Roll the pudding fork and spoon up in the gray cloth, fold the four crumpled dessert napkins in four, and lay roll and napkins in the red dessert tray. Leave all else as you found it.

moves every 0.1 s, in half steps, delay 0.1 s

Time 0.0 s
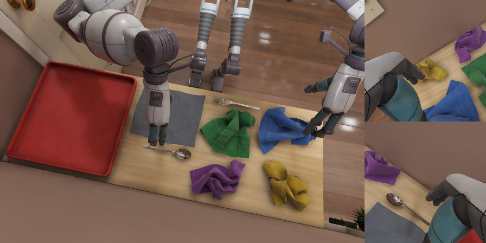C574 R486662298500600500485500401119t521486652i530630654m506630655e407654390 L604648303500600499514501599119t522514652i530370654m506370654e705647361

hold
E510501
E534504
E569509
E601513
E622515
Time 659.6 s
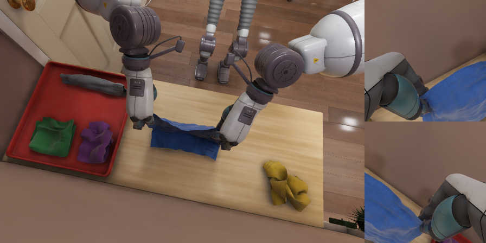C574 R477645295498599490490489401000t520553652i531564655m506560654e414578421 L529650284478597496527510596000t520451653i530438655m504441653e655569345

R506526534494500500500 L507526531494500502500
R508528533 L507526531494502502500
R509528535496500499500e489510523 L507528531494502502500
R506526534496500499500 L507524530494500502500
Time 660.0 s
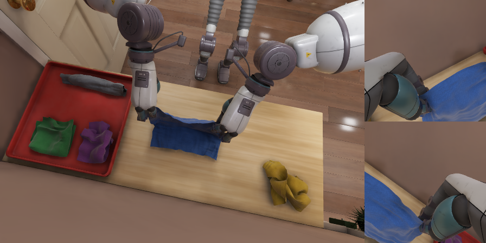C574 R478650302498599486490485402000t520552652i531564655m506560654e411582427 L530655290476597492528515595000t520451654i530438655m504441653e659573345

R506526534494500500500 L507524531494500502500e511514500
R506526534494500502500 L505526532494500500500
R507530536496500501500 L506528534494500500500
R507532538496500499500 L507530536494500502500
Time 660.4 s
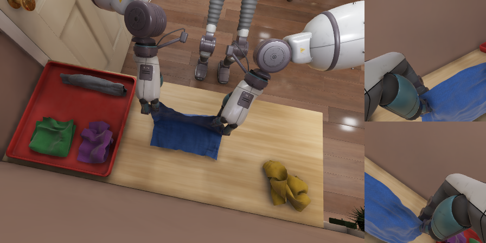C574 R479656309497598482490481402000t520552652i531564655m506560654e409585431 L532660296475596488528519594000t520451654i530438655m504441653e661576345

R507532538496500499500 L509528535494500502500
R508530540494500500500 L509530537494500502500
R507528538 L509528537494500502500e509524501
R506530538496500501500 L507530538494500502500
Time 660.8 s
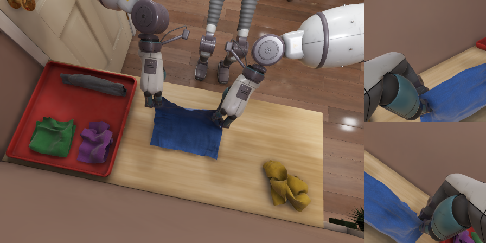C574 R481662316497598478490478403000t520552652i531564655m506560654e407589436 L533665303474595484527524593000t520451654i530438655m504441653e664583345

R507528536496500501500 L506524534494500502500
R506528534496500499500 L507526531494500500500
R507522530496500499500 L506522528494500500500
R506520528e497506514 L505520526e502518499
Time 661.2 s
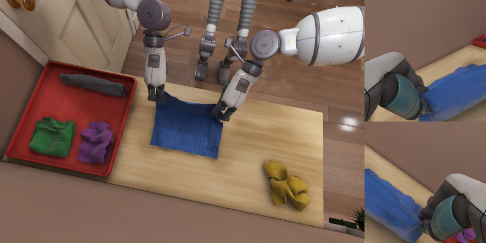C574 R482668324497597475490475404000t520552653i531563655m506560654e405593442 L535671310473594479527528592000t520451654i530438655m504441653e666589345

R504516522498500501500 L504518522496500501500e502514499
R504512516 L504512516
R502508510498500501500
L501500502
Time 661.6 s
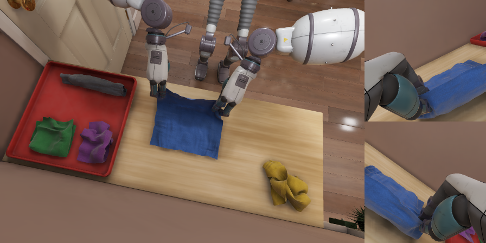C574 R483671328496596474490473404000t520552653i531563655m506560654e405594443 L536675314472593477527530591000t520451654i530438655m504441653e666592345

hold
hold
hold
hold
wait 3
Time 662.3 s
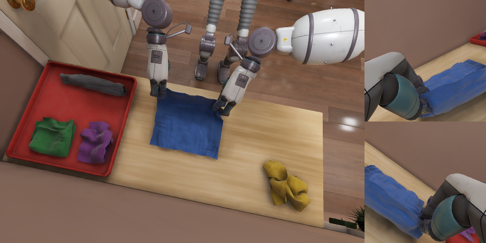C574 R483671329496596473490473404000t520552653i531563655m506560654e405594444 L536675314472593477527530591000t520451654i530438655m504441653e666592345

hold
hold
hold
hold
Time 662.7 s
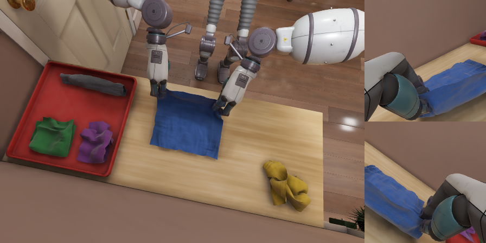C574 R483671329496596473490473404000t520552653i531563655m506560654e405594444 L536675314472593477527530591000t520451654i530438655m504441653e666592345

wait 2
R500498494502500499500 L499498496502500499500
R498494488506500500500 L499494492506500500500
R498492482510500498500 L497490486510500498500
R497490480512500498500 L498490484511500496500
R495488476512500498500 L498490482511500496500
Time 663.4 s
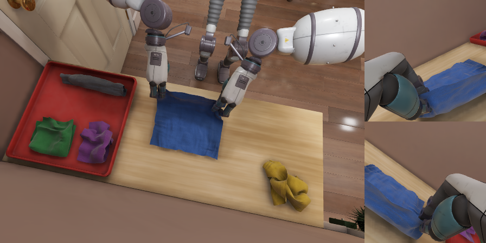C574 R483670327497597477490477403000t520552653i531563655m506560654e405593442 L536674313472594481527527593000t520451654i530438655m504441653e666590345

R495488474514500497500 L498490482512500498500e489472500
R495492474514500497500 L497490480514500497500
R495494474515500499500 L495492481513500495500
R495500474515500499500 L496500482515500494500
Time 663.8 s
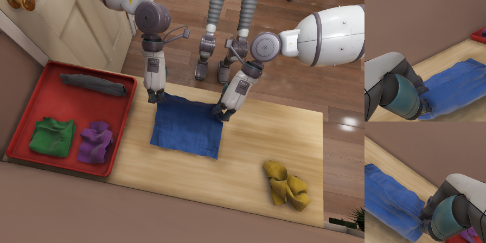C574 R482668322499599487489487401000t520553652i531564655m506560654e407589435 L535672309475596490527517595000t520451654i530438655m504441653e664583345

R495498470515500499500e514480463 L494500479516500496500
R494500466515500499500e515476460 L495502476518500496500
R495502463516500498500 L495502474518500496500e477476496
R493506462518500498500 L494502472519500493500e473474495
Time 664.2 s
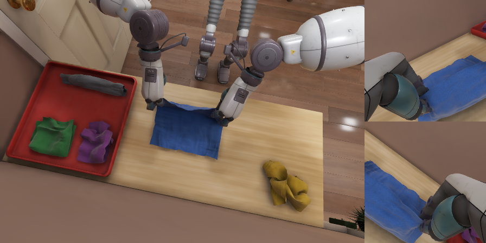C574 R481669316500600498489498401000t520553652i531564655m506560654e410585428 L534672306478598501528505596000t520451653i530438655m504441653e660579344

R493506462518500498500 L494502472519500493500e473478495
R493504462516500498500 L494504472519500493500e475482494
R496510465516500498500 L495510476519500495500e472490493
R494506466515500499500 L495504476518500496500
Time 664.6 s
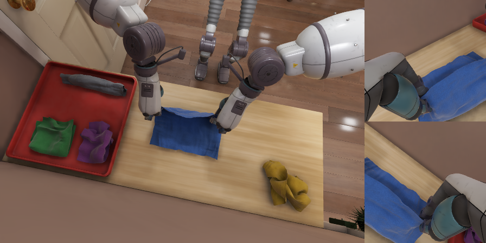C574 R480670310501600509489509401000t520553652i531564655m506560654e414583421 L533673301482598513528493596000t520450653i530438655m504441653e656576343

R495504468513500500500 L494500479514500497500
R496506478511500500500 L494504485511500496500
R498504482508500499500 L496502489509502497500
L497500492
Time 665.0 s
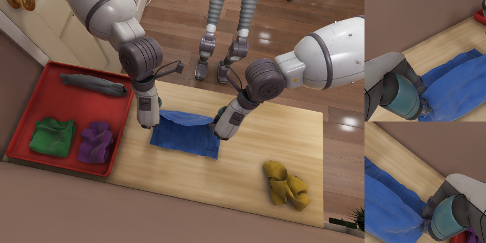C574 R479671304502598519489519402000t520553652i531564655m506560654e419582412 L532674297485596524527481594000t520450653i530438655m504441654e651576342

R499500496
hold
hold
hold
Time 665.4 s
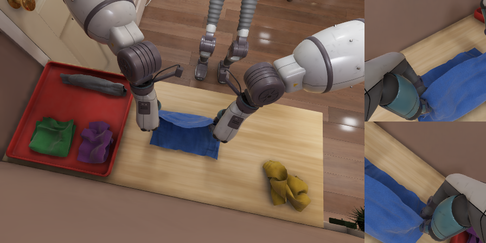C574 R478671303503598520489520403000t520553652i531564655m506560654e419582412 L532674296485596525528479594000t520450653i530438655m504441654e651577342

hold
R499506492504500501500 L501504491502498499500
R497510486508500499500 L501508485506498498500
R496514478510502498500 L498512477509500497500e479506495
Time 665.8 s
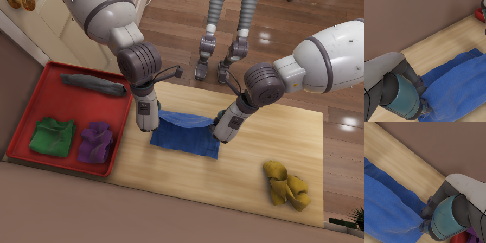C574 R478671302502598522489522403000t520553652i531564655m506560654e419582411 L532674296486596526527479594000t520450653i530438655m504441654e650577342

R495516474511504500500 L497514474511500496500
R494516472511504500500 L496512472511500496500
R494516472511502500500 L498516471509498497500
R495516474510502498500 L498514471510498498500
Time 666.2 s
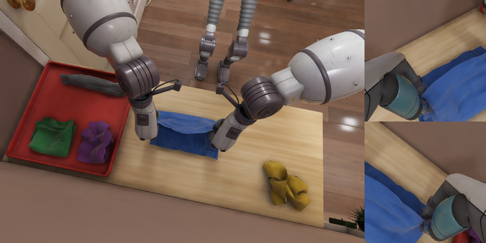C574 R477675297504596529488529405000t520553652i531564655m506560654e423583404 L532677291488594533526471592000t520450653i530438655m504441654e646579341

R495518476510502498500 L497514475510500498500
R496520478508502499500 L500516477509500497500
R497520480508500499500 L499516479508500497500
R497522480508500499500 L498518482508500497500
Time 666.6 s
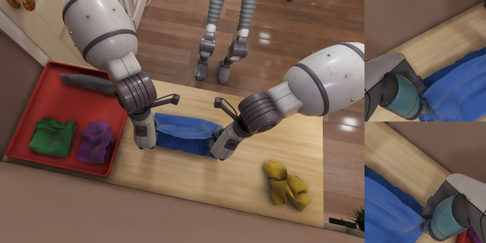C574 R476679292505593536487537408000t520553652i531564655m506560654e429586397 L532680285490591540525463590000t520450653i530438655m504441654e641585339

R497524480508500499500e525510470 L498520482508500497500e477520496
R496524482508500499500e524508472 L498518482508500497500e475516496
R496524484506500500500 L499520485508500497500e478516497
R497518486506500500500 L498514488506500500500
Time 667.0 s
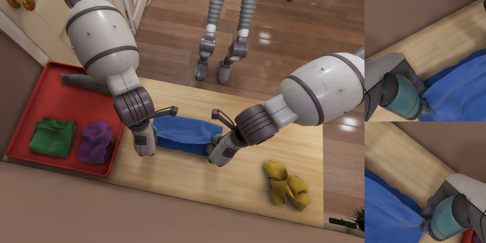C574 R476683289506591541487542410000t520553652i531564655m506560654e432588393 L531683283491589545525458588000t520450653i530438655m504440654e637589339

R499516492 L499512492
R499508496 L501506496502500499500
hold
R500500500500500500500 L500498500
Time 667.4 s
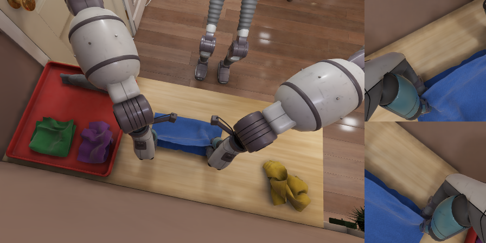C574 R475685288506590543487544411000t520553652i531564655m506560654e435590390 L531685281491588547525456586000t520450653i530438655m504440654e635591339

hold
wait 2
Rt506531485i497476489m501490494 Lt506465484
Rt504520491i498484493m500498497 Lt504476490i499513494m502503497
Rt502497499i499503499m500511500 Lt503499497i500492500m502488500
